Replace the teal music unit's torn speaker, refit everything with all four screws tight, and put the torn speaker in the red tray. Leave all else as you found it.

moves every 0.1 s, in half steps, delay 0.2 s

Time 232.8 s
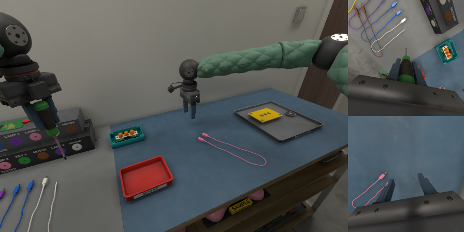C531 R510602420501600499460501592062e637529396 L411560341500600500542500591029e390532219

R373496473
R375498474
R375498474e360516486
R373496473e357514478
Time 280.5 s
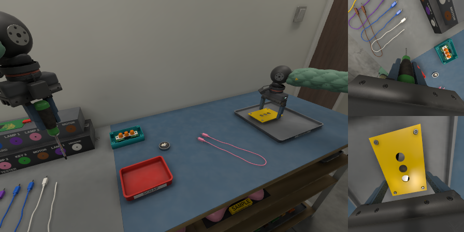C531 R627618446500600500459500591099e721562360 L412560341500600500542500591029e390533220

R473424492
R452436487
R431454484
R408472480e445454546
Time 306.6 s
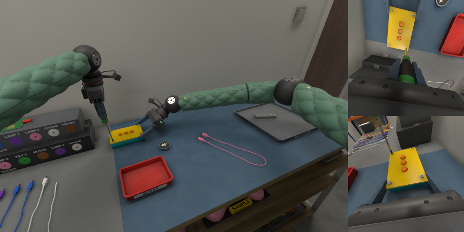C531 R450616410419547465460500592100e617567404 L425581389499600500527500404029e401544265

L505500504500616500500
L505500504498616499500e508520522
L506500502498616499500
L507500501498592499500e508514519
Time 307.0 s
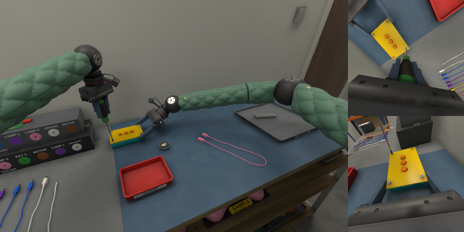C531 R450616410419547465460500592100e617567404 L425581390499600501448500415029e401546267

L504500498498546499500
hold
hold
L500494497498460499500
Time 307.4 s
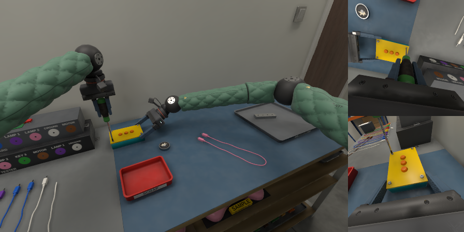C531 R450616410419547465460500592100e617567404 L426581391499600501408500461029e401547268

L497490498498420499500e509500515
L495488496500396500500e508492512
L496490492500388500500e505494507
L497494490500386500500e503498505
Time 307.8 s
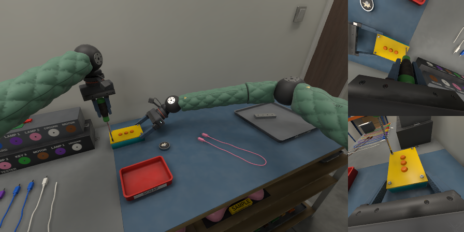C531 R450616410419547465460500592100e617567404 L426581391500600500416500445029e402547268

L497498490500386500500e503500505
L500498490500386500500e503498505
L503496490500388500500e503498505
L505494491500386500500e505494507
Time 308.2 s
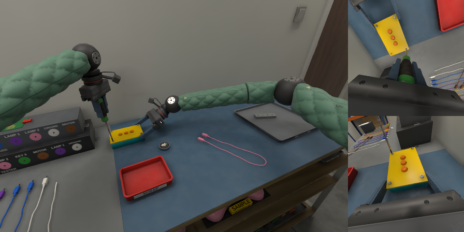C531 R450616410419547465460500592100e617567404 L425580389500600500491500400029e401545266

L505496491500388500500e505496509
L506496492500388500500e505498509
L508498493500390500500e505500509
L508496496500388500500e507498511
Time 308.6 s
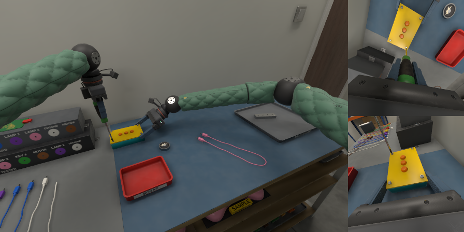C531 R450616410419547465460500592100e617567404 L425580388500600500566500425029e401542264

L510496497500388500500e508494512
L510496497500388500500e510490516
L508496499500388500500e510492516
L509496502500388500500
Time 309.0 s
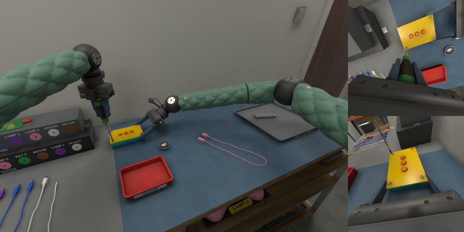C531 R450616410419547465460500592100e617567404 L427580387500600500600500494029e401540263

L508496503500386500500e512494517
L508496503500384500500e512490517
L506494505500386500500e513488516
L503498505500384500500e513492518
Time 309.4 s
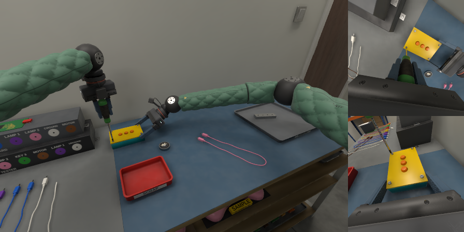C531 R450616410419547465460500592100e617567404 L428580388500600499572500569029e402536264

L502496507502384501500
L502498507502384501500e513490518
L501506506500384500500
L499508502500432500500
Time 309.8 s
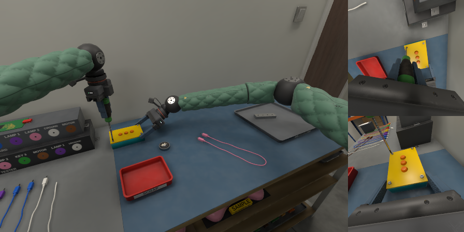C531 R450616410419547465460500592100e617567404 L429580389500600500498500600029e404533264

L502504497500524500500
L503500492500588500500e498524512
L503500490500614497500e497526510
L500500490500616497500e495530509
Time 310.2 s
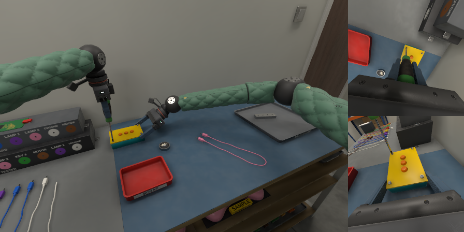C531 R450616410419547465460500592100e617567404 L428581390499600500458500591029e405531265

L500500490498614499500e496532512
L497500490500618500500e496532512
L496500492500616500500e497530510
L495500493498614499500e499530514
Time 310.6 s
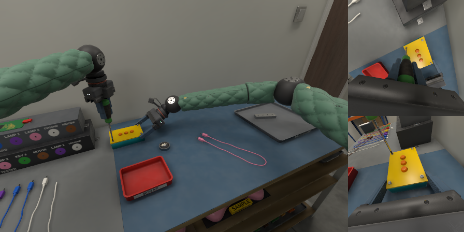C531 R450616410419547465460500592100e617567404 L428581388500600500538500593029e403534264

L494500495500616500500e499528514
L494500495500618500500e499528514
L494500498500616500500e502526517
L494500501500616500500
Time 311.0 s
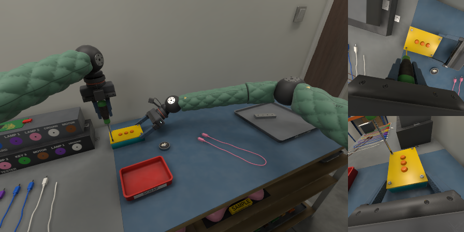C531 R450616410419547465460500592100e617567404 L427581387500600500594500535029e402538263

L494500501500614500500e502528517
L496500502500614500500
L498500503500614500500e505520519
L499500504500618500500
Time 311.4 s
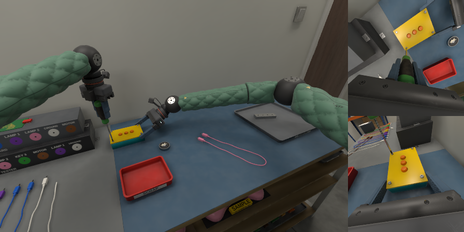C531 R450616410419547465460500592100e617567404 L426581387500600500589500455029e401542264

L499502504501616498500e505522519
L501500506500614497500
L501500506498614499500e508520522
L503500505500616500500
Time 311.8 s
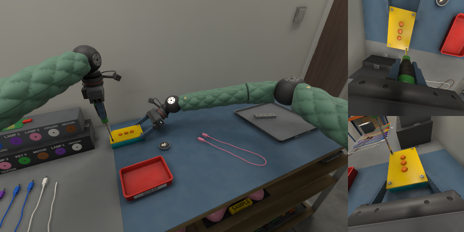C531 R450616410419547465460500592100e617567404 L425581389499600500527500404029e401544265

L505502504500616500500e506520518
L506502502500614500500
L508502503498616499500e510516523
L506500502498588499500
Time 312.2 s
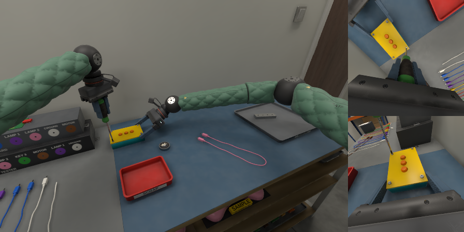C531 R450616410419547465460500592100e617567404 L425581390499600500448500415029e401546267

L504500498498546499500
L502500497
hold
hold
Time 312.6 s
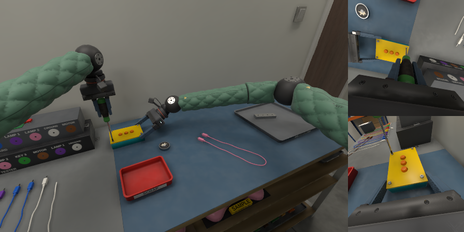C531 R450616410419547465460500592100e617567404 L426581391500600500408500461029e402548268

L500494497500460500500
L495490496500420500500e507498511
L495490493501396498500e505494509
L496490492500386500500e505494507
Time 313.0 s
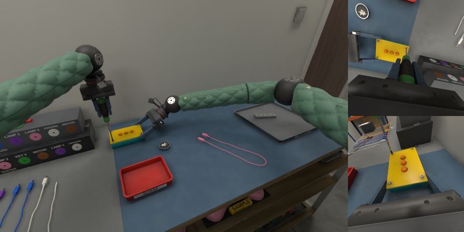C531 R450616410419547465460500592100e617567404 L426581391500600500412500453029e402548268

L497494490500384500500e503498505
L499496492500386500500e503498505
L500498490500386500500
L503496490500388500500e505494507
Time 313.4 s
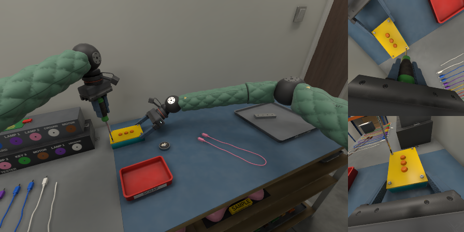C531 R450616410419547465460500592100e617567404 L425580390500600500471500404029e401545266

L505496491500390500500e505496507
L505494491500390500500e505496507
L506496492500390500500e505498509
L508498493500388500500e507496511
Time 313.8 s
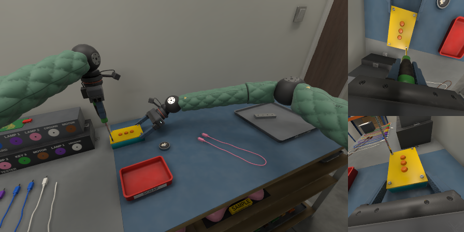C531 R450616410419547465460500592100e617567404 L425580388500600500549500413029e401543264

L509498495500386500500e507496511
L510496497500388500500e508494512
L508494499500390500500e510492516
L510496500500390500500
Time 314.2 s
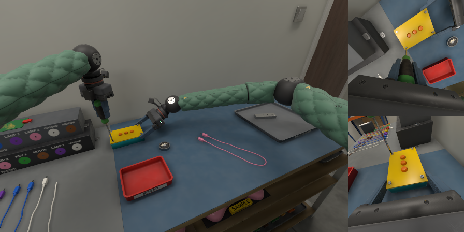C531 R450616410419547465460500592100e617567404 L426580387500600500594500465029e401540263

L510496500500386500500e510494516
L509496502500384500500e512490514
L506496505500384500500e513490518
L506496505500386500500e512494517
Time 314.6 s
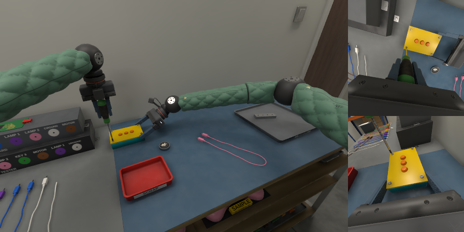C531 R450616410419547465460500592100e617567404 L428580387500600499586500551029e402537264

L503498505500382500500e513492518
L502496507502384501500
L501500506502384501500e513490518
L501504506502382501500
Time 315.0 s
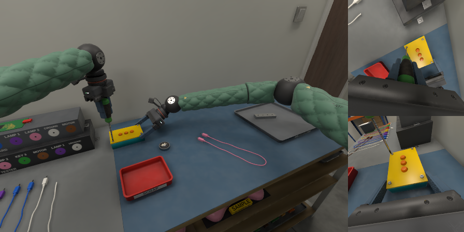C531 R450616410419547465460500592100e617567404 L429580388500600499519501598029e404533264

L500506503500434500500
L502504497500520500500
L503500492500588497500e497528513
L502500488500612497500e495528509
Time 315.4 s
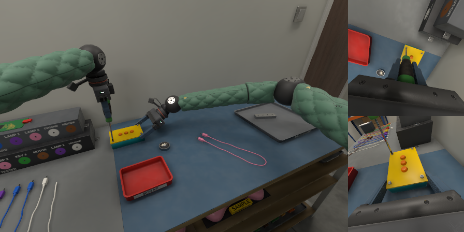C531 R450616410419547465460500592100e617567404 L428581390499600500450500586029e405530265

L500500490498616499500e497528510
L500500490500618500500e496532512
L497500490498616499500e497530513
L496500492498618499500e497530510
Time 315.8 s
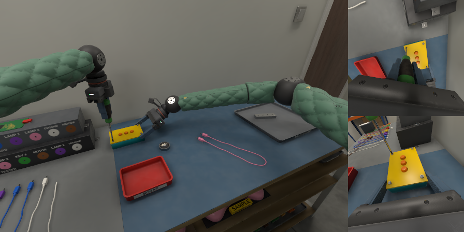C531 R450616410419547465460500592100e617567404 L429581389500600500518500598029e403533264

L495500493498616499500e499530514
L495500493500618500500e499530514
L494500495500616500500e498528512
L494500498500618500500e500528516
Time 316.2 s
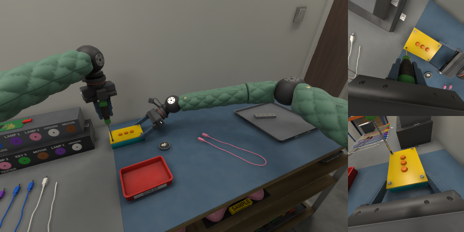C531 R450616410419547465460500592100e617567404 L428581387500600500584500554029e402537264

L494500501500616500500
L494500501500616500500e503524518
L496500502500616500500
L496500502500618500500e505520519
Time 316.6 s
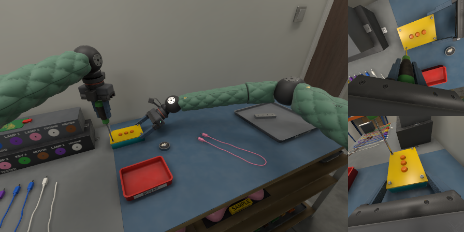C531 R450616410419547465460500592100e617567404 L426581387499600500597501475029e401541264

L496500505500616500500
L499500504498616499500e507522523
L501500506498618499500
L502500504500618500500e507520521
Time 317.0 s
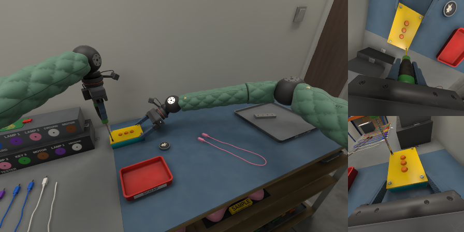C531 R450616410419547465460500592100e617567404 L425581388499600500547501412029e401543264

L502500504501614498500
L505500504500616497500e508520525
L506500505498618499500
L508500503500616500500e508518522
